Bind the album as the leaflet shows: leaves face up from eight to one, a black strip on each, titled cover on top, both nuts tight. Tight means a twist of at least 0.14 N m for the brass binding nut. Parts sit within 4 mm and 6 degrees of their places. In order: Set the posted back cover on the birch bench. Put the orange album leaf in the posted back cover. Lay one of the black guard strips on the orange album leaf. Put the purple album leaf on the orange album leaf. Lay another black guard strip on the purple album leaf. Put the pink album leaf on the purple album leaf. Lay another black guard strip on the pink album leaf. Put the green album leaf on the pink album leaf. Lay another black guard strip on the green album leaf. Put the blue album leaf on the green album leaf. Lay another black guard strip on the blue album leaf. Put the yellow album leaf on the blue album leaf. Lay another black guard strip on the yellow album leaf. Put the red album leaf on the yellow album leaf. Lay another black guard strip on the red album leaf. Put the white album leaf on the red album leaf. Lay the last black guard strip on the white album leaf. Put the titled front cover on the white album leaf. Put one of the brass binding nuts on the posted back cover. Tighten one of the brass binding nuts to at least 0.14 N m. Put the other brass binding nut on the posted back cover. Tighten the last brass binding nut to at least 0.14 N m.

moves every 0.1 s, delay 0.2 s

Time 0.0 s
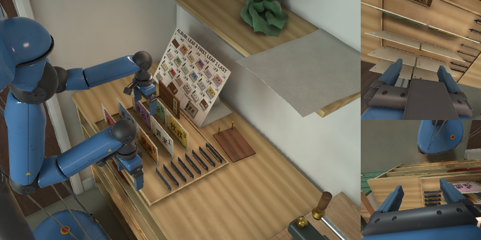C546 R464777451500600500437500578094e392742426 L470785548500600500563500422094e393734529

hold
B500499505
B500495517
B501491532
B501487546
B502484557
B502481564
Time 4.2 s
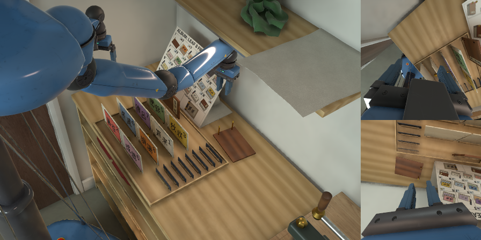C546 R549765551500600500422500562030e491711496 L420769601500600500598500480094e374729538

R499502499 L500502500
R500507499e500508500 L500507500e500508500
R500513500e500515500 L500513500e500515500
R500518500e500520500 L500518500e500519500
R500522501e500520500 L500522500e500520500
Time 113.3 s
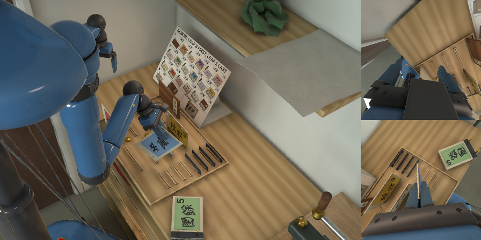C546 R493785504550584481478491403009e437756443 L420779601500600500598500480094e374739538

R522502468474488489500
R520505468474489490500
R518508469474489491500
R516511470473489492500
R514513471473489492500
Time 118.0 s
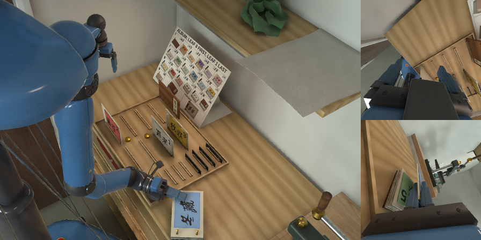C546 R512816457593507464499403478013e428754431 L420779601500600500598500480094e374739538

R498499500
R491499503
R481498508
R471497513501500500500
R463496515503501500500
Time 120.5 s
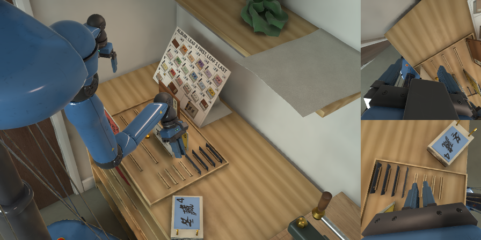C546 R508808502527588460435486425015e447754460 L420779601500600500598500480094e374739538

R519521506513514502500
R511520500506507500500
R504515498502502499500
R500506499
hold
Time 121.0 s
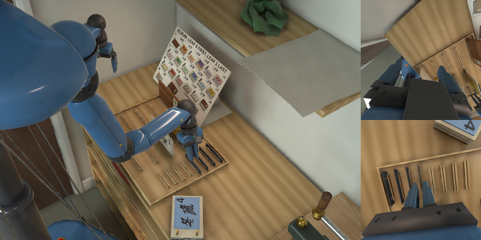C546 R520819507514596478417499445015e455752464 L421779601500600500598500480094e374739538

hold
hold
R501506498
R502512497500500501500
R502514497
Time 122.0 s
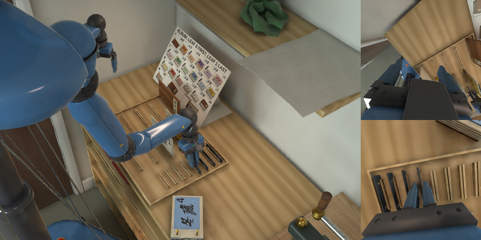C546 R521827505514597478416499445015e456752464 L420779601500600500598500480094e374739538

hold
hold
hold
hold
hold
hold
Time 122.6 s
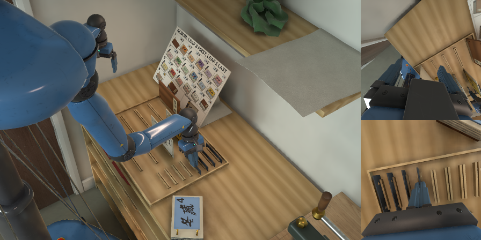C546 R521827505514597478416499445002e456752464 L420779601500600500598500480094e374739538

hold
R500493500
R499486498499499500500
R497480490496496502500
R495477479491492504500
R494481464485489506500
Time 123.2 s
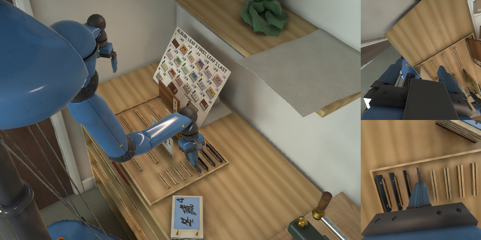C546 R521824505514597478417499444001e456752464 L420779601500600500598500480094e374739538

R493487454481486508500
R494490448480485509500
R496490445479485510500
R497490445479485511500
R498490445479485510500
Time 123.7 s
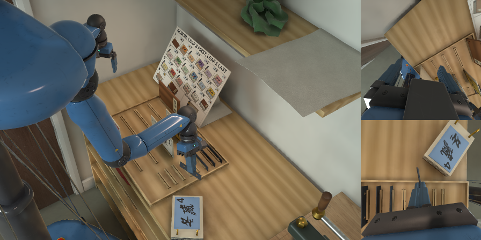C546 R517815485510589455433472431001e452754459 L420779601500600500598500480094e374739538

R499490446479485510500
R499491448479485511500
R499491450479485511500
R499492453479485511500
R499495458479486511500
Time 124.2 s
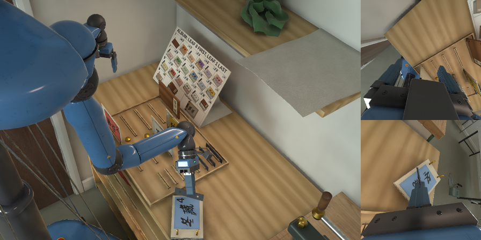C546 R516809455511567427462435434001e446755453 L420779601500600500598500480094e374739538

R499499463479487511500
R499506471481488509500
R498512479484489508500
R499514489491493505500
R499514497497498502500
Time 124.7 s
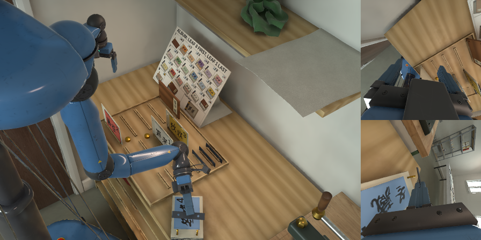C546 R515808433520539410493409459001e440756448 L420779601500600500598500480094e374739538

R500508500
hold
hold
hold
hold
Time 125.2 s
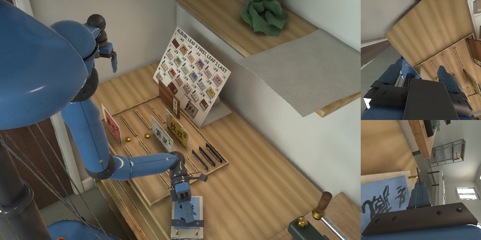C546 R515814430524533408500406466001e441756449 L420779601500600500598500480094e374739538

hold
R500501495
R499501489
R499502488
R500503490500500499500
R500503494
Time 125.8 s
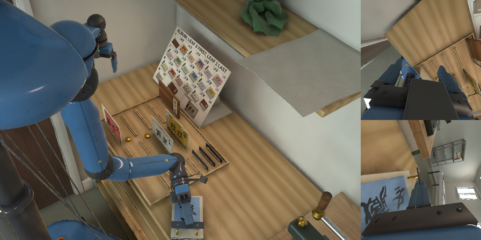C546 R515814428524533408500406466001e440756448 L420779601500600500598500480094e374739538

R500502497
R500503499
R500504500
R500503501
R500502502
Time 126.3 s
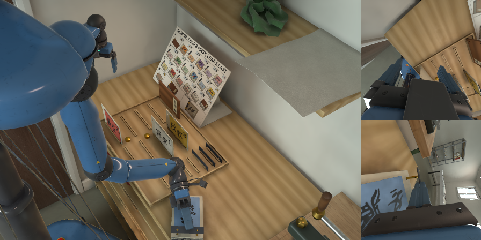C546 R515816425524532408499406466001e440756448 L420779601500600500598500480094e374739538

R500501501
R500501500
R500501500
hold
hold
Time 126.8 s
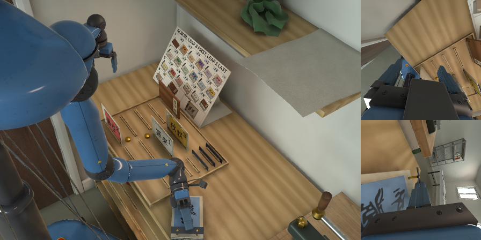C546 R515817425524532408499406466001e441756448 L420779600500600500598500480094e374739538

R500501500
R500503500500500501500
hold
hold
R500501500500500500519
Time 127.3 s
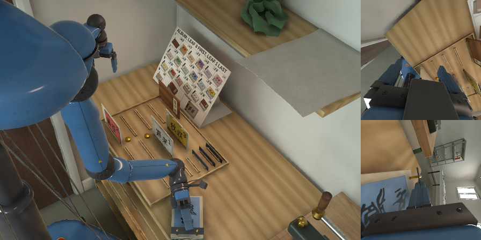C546 R515818425523532408499406467001e441756449 L420779601500600500598500480094e374739538

hold
hold
hold
hold
hold
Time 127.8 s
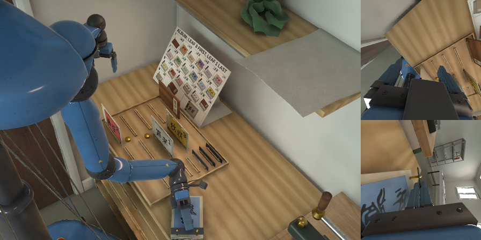C546 R515818425524532408499406467013e442756449 L420779601500600500598500480094e374739538

R499499501
R497496508
R496494518502501500500
R498493528508506498500
R502493536515512495500
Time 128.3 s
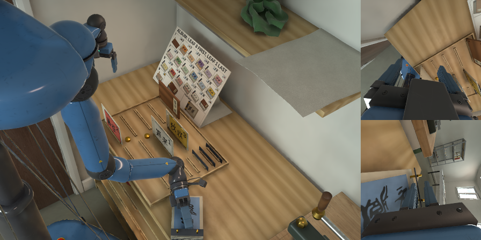C546 R514817428523533408499406466020e441756449 L420779601500600500598500480094e374739538

R504495540520514494500
R504497542522515495500
R502499544523515495500
R501500546523515496500
R500500546524515497500
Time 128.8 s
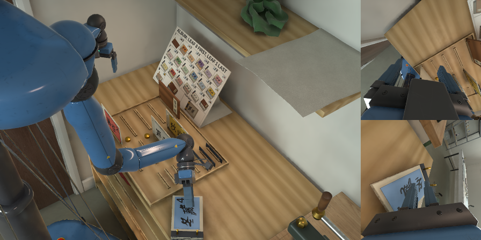C546 R515814449508560420481422440020e447755453 L420779601500600500598500480094e374739538

R500500547524514496500
R499499549523515497500
R499496551523515498500
R499491552523516498500
R498487553523517499500
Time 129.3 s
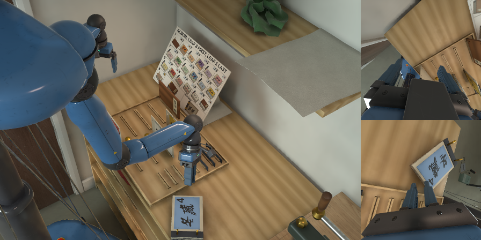C546 R515814476496588453457456422020e452754457 L420779601500600500598500480094e374739538

R498481553523517501500
R497476553523517502500
R497471553522517503500
R498469552522517504500
R499473549521516505500
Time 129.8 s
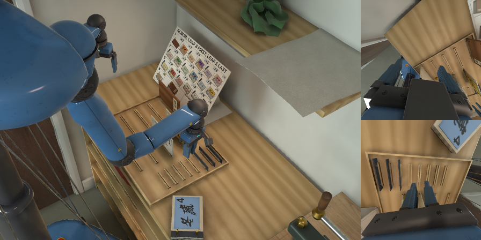C546 R514804505487599496432488427020e456753460 L420779601500600500598500480094e374739538

R499481543518515505500
R498496530512510504500
R498509516506504502500
R499509506
R499503502501501500500
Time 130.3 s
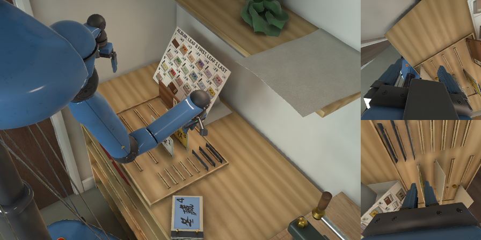C546 R513796527483594529417502444020e459752463 L420779601500600500598500480094e374739538

R500500500
hold
hold
hold
R498509503
R496519506
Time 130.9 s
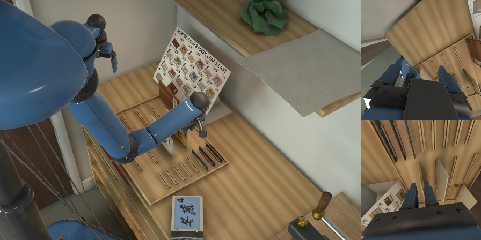C546 R513798528484594530416503445020e459752463 L420779601500600500598500480094e374739538

R495525508
R495528509
R495526509
R496521507
R498512504
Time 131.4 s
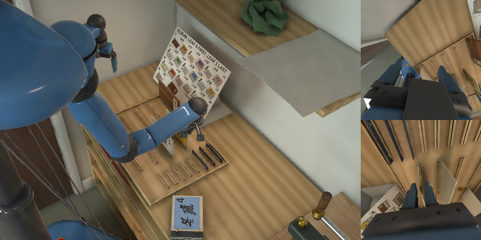C546 R511808531483594530416503445020e458752463 L420779601500600500598500480094e374739538

hold
hold
hold
R500499499501500500480
hold
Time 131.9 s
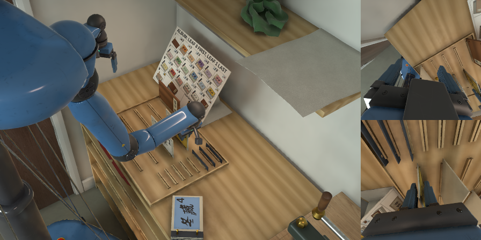C546 R510814533484594530416503445020e459752464 L420779601500600500598500480094e374739538

hold
R499500500
hold
hold
hold
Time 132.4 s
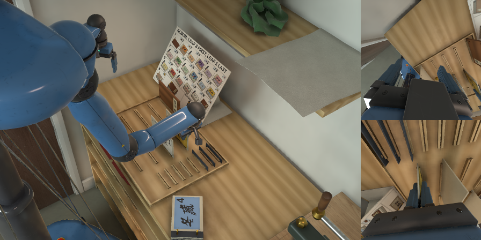C546 R510814533483594531416503445009e458752464 L420779601500600500598500480094e374739538

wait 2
R500493500
R501484500499499499500
R503470498498498498500
R506461493496496496500
R515465483490491491500
